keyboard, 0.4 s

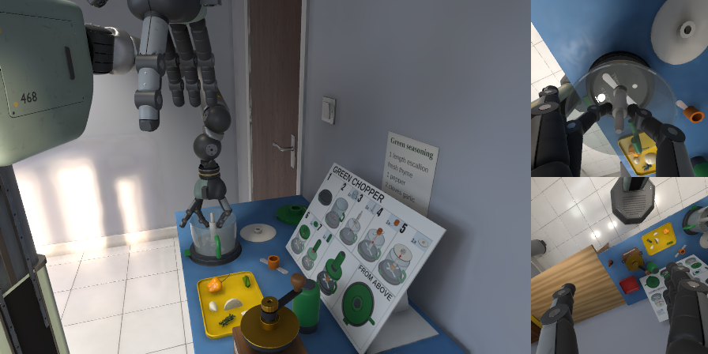R -104 56 394, 0 100 0, 10 0 100, 126, tips 0 -75 145, 23 74 147, 0 74 147, -23 74 147. L -160 480 892, 0 100 -1, 99 -1 -17, 20, tips 0 20 145, 23 -89 140, 0 -17 147, -23 -86 142. Base. Camera 1436, 0 35 94, 100 1 0

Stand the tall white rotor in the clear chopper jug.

L> d1 r16 s2 q1 z6 thumb 0 5 0 middle 0 -5 0 ring 0 -2 -2
